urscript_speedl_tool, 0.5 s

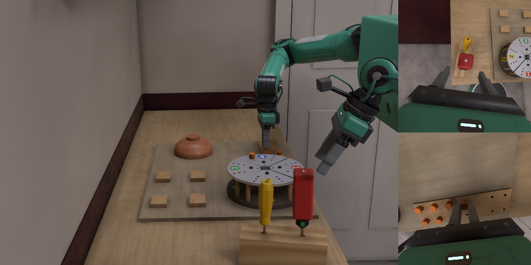R 221 585 1579, -1 100 0, 0 0 100, 17. L 250 384 926, -48 87 9, 19 0 98, 70. Base. Camera 635, -1 32 95, 100 2 0

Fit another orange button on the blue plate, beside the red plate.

speedl(in_tool([0.007, -0.135, -0.117, 0.00, 0.00, 0.00]), a=5) # right
rq_move(255) # right
speedl(in_tool([0.000, 0.001, 0.000, 0.00, 0.00, 0.00]), a=5) # left
rq_move(92) # left
set_base([0.000, 0.000, 0.000])
